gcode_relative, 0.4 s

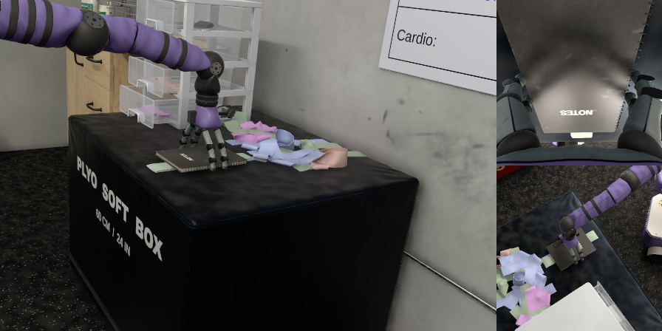R 510 525 614, 0 0 -100, 73 -69 0, 126, tips 18 -83 141, 18 83 141, -18 82 141, -18 -83 140. Camera 837 -772 1068, -14 93 -33, 98 19 10

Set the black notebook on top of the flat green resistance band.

G91 G1 X5.2 Y-3.0 Z-0.2 A0.0 B0.0 C-0.3 S126.1
M100 (thumb) 0.0 -32.3 -9.7
M100 (index) 0.0 48.7 -9.8
M100 (middle) 0.0 46.8 -10.0
M100 (ring) 0.0 -49.1 -10.4
